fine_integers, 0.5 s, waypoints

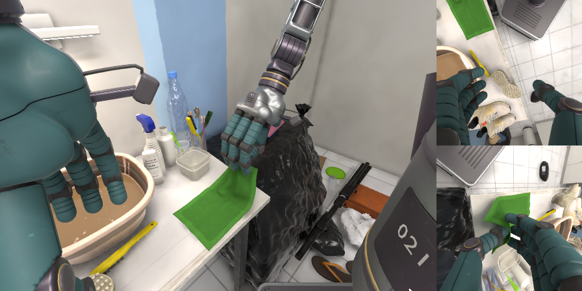R 386 -358 129, 40 38 -83, 61 57 55, 0, tips 0 -14 233, 37 1 232, 0 14 236, -37 4 233. L 601 1 287, 0 0 -100, -45 89 0, 126, tips 0 78 232, 37 -76 235, 0 -76 235, -37 -76 235. Camera 425 146 519, 4 -84 -54, -100 -2 -4
38566,-35770,12937,11191,25752,7739,0,0,-1398,23315,3685,96,23216,0,1401,23639,-3685,431,23261,60096,148,28732,-7209,30553,51,12585,0,7848,23194,3685,-7595,23466,0,-7568,23465,-3685,-7584,23469

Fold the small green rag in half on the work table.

42750,-31483,13175,11032,27190,5880,0,0,-126,22771,3685,81,23198,0,264,23297,-3685,403,23230,60072,134,28752,-7211,30561,36,12660,0,7889,23192,3685,-7635,23465,0,-7608,23465,-3685,-7600,23462
